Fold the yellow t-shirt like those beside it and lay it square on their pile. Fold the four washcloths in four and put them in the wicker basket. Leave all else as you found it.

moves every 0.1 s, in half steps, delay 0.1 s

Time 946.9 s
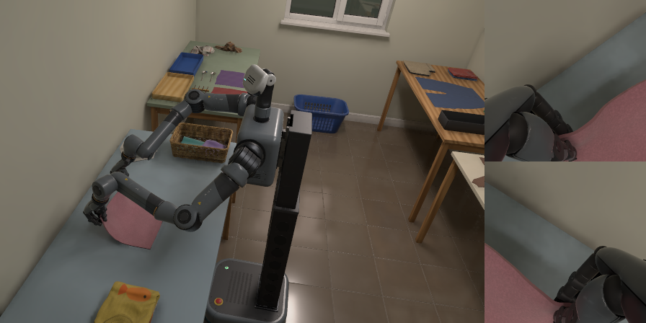C534 R384796612524596486404526513000t515537624i524550625m506550625r487548621e462711672 L375797556528596507595473486000t516460625i524447626m506447625r487452621e471752520

R484504502 L483504503
R496500502
hold
L503500500
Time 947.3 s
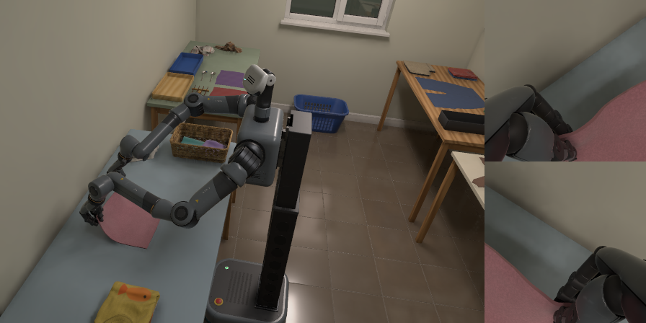C534 R382797612525596486404526513000t515537624i524550625m506550625r487548621e461713670 L373798556527596507596474486000t516460625i524447626m506447625r487452621e469751522

R500500500
hold
hold
hold
hold
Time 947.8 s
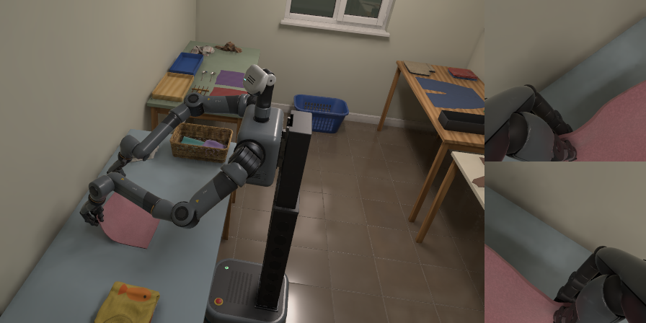C534 R381797612524596486404526513000t515537624i524550625m506550625r487548621e461713670 L373798556527596506596474487000t516460625i524447626m506447625r487452621e469751522

R503498500501500501500e500490500 L503498500
R507494498503502506500 L510494498500500506500
R516490498505502510500 L517490497500500511500
R524488498505500513500 L525486494500502514500
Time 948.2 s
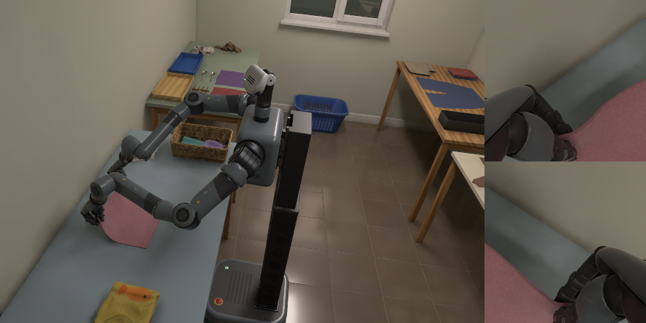C534 R383796612521597488404522514000t515537624i524550625m506550625r487548621e461710671 L375797556523597506597478487000t516460625i524447626m506447625r487452621e472753519

R530486495505500515500 L530484495500502517500
R534488496505500518500 L534486493502500518500
R537490496505500521500 L538488495501500520500
R539492493506500522500e505482521 L541492492501500523500
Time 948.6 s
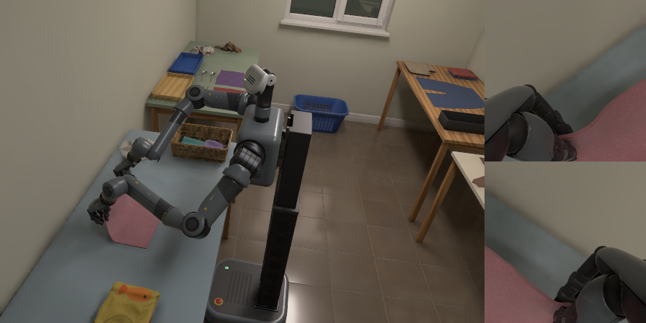C534 R389793611507599491401508515000t515537624i524550625m506550625r487548621e463705678 L381794555510599507599492486000t516460625i524447626m506447625r487452621e483757512

R544496492508500524500 L544498492501500525500
R548500493506500525500 L546500492502500527500
R551502493505500527500 L549500492502500527500
R549502494506500528500 L551500490502498527500
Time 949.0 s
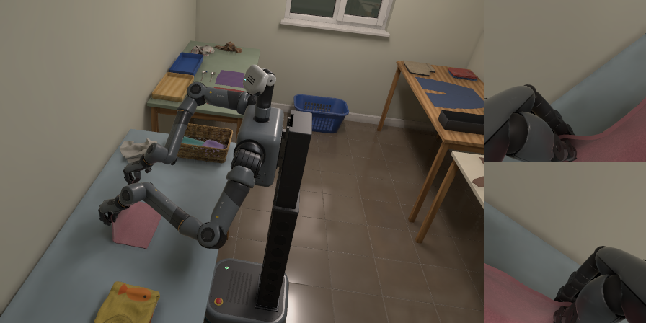C534 R399793610488599496402489515000t515537624i524550625m506550625r487548621e464705682 L391793553490599508598511485000t516460625i524447626m506447625r487452621e500762506

R551504493508500527500e499512499 L551502490502498527500
R551508493508500527500e498516490 L549508492501498528500e590518498
R548514490506500528500e497526486 L546516492502498530500
R545522493506502528500e495532476 L546524492502500530500
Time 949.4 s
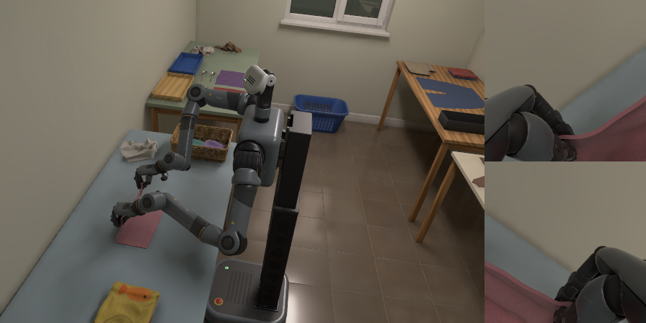C534 R409794608468595500406468514000t515537624i524550625m506550625r487548621e463708681 L401794552469595509594532486000t516460625i524447626m506447625r487452621e519766505

R545532496508502527500e496544472 L545532490501498528500
R542536493508500527500e498546468 L541534492502498527500
R541540495508500524500 L541540492502498524500
R540540496506502520500 L539544490501498523500
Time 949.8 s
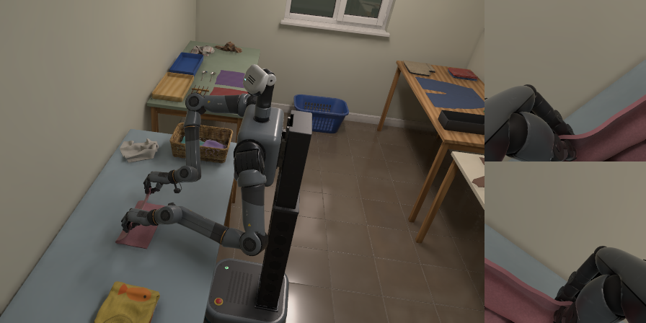C534 R418801607450586505414450512000t515537624i524550625m506550625r487548621e463718674 L409801550451587510586550487000t516459625i524447626m506447625r487452621e539771516

R537540496505502518500e511562480 L537544493501498520500
R534540496505502515500e517570488 L534544493499498516500
R532540498506502514500e522572494 L532542495500498514500
R527536498505500513500e524564498 L527538495499498513500
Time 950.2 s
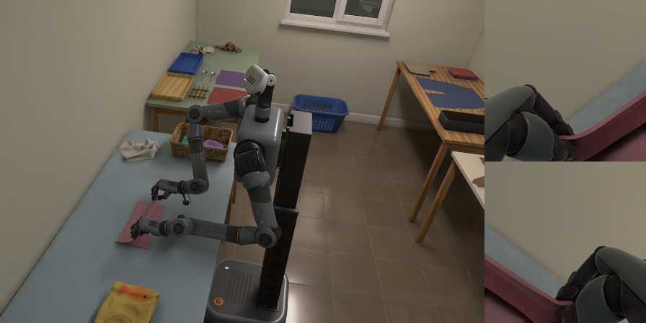C534 R425809606440579509421439512000t515537624i524550625m506550625r487548621e466732671 L417809549440580510579561488000t516459625i524447626m506447625r487452621e551774531

R521530498502500510500e524554501 L521532495499498510500
R511518500e516534501 L511520497
R504508501501500501500 L504508498501500501500
hold
